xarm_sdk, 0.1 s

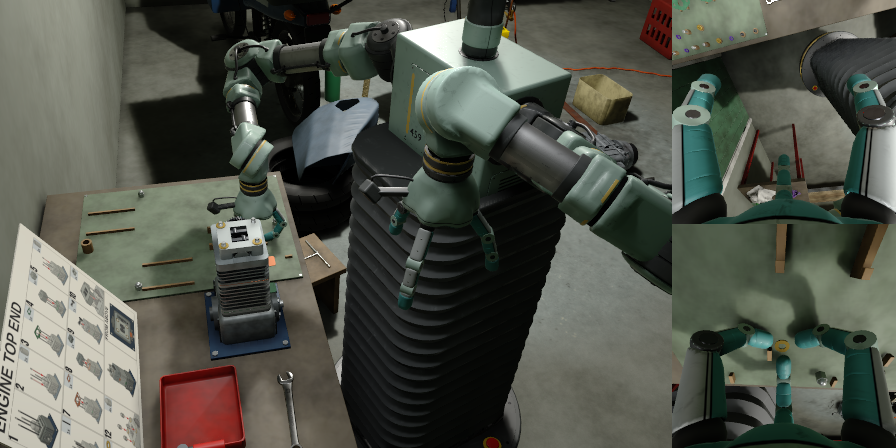R 349 -259 0, 0 0 -100, -69 -72 0, 28, tips 0 -22 133, 19 11 133, -19 10 133. L 338 301 387, 0 0 -100, 0 -100 0, 142, tips 0 82 147, 71 -41 147, -71 -41 147. Base. Camera 790 778 971, -41 -66 -63, -86 51 3
right.set_servo_cartesian([349.2, -259.0, -0.2, 179.7, 0.1, -43.8])
right.set_gripper_position(165)
right.move_thumb(0.0, -22.1, 132.6)
right.move_index(18.9, 10.9, 132.9)
right.move_middle(-18.9, 10.4, 133.0)
left.set_servo_cartesian([338.4, 301.3, 386.5, 179.9, 0.0, 0.1])
left.set_gripper_position(850)
left.move_thumb(0.0, 82.0, 146.6)
left.move_index(71.1, -41.0, 146.5)
left.move_middle(-71.1, -41.0, 146.5)
base.move(0.0, 0.0, 0.0)

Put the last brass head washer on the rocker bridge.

right.set_servo_cartesian([349.0, -259.3, -1.0, 179.7, 0.2, -43.8])
right.set_gripper_position(134)
right.move_thumb(0.0, -17.1, 132.6)
right.move_index(14.9, 8.8, 132.8)
right.move_middle(-14.8, 8.4, 132.8)
left.set_servo_cartesian([338.6, 301.2, 386.4, 179.8, 0.1, 0.1])
